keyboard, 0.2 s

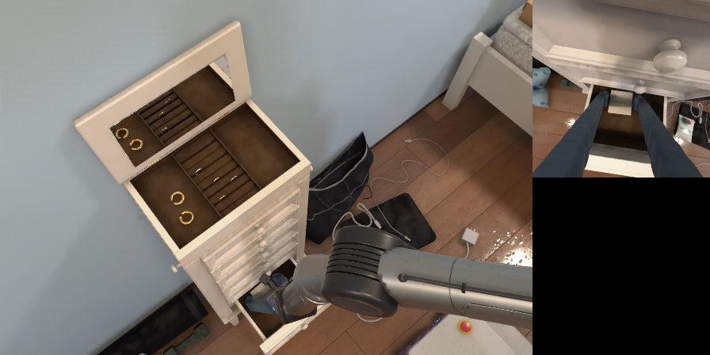R -80 1573 342, -22 94 27, 76 -1 65, 85. Camera 1912, -4 90 43, 100 5 0

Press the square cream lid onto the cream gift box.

> d7 r24 s8
